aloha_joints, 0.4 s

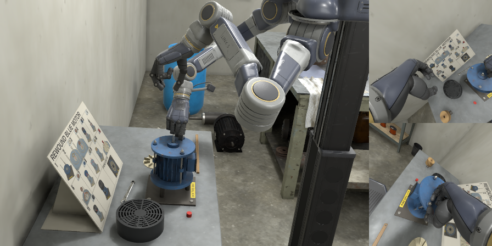R joints 50 53 -108 89 78 -47 -46, 399 -60 190, 0 -1 -100, 12 99 -1, 8, tips 17 30 106, 18 64 108, 6 44 74, -10 40 66, -21 40 60. L joints 54 74 -70 123 55 -92 48, 444 164 472, 2 1 -100, -98 17 -2, 26, tips 15 -27 124, 24 -67 125, 7 -67 125, -10 -40 66, -21 -39 59. Torso joints 818. Base. Camera 406 1308 898, -1 -90 -43, -100 -2 5
[0.939, 1.289, -1.220, 2.153, 0.968, -1.601, 0.840, 0.27, 0.015, -0.027, 0.124, 0.024, -0.067, 0.125, 0.007, -0.067, 0.125, -0.010, -0.040, 0.066, -0.021, -0.039, 0.059, 0.874, 0.925, -1.880, 1.558, 1.367, -0.814, -0.811, 0.09, 0.017, 0.030, 0.106, 0.018, 0.064, 0.108, 0.006, 0.044, 0.074, -0.010, 0.040, 0.066, -0.021, 0.040, 0.060, 0.818, 0.000, 0.000, 0.000]

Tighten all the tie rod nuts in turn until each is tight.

[0.939, 1.288, -1.220, 2.151, 0.969, -1.600, 0.839, 0.27, 0.015, -0.027, 0.124, 0.024, -0.067, 0.125, 0.007, -0.067, 0.125, -0.010, -0.040, 0.066, -0.021, -0.039, 0.059, 0.875, 0.923, -1.880, 1.555, 1.373, -0.820, -0.824, 0.09, 0.017, 0.030, 0.106, 0.017, 0.064, 0.108, 0.006, 0.044, 0.074, -0.010, 0.040, 0.066, -0.021, 0.040, 0.060, 0.818, 0.000, 0.000, 0.000]
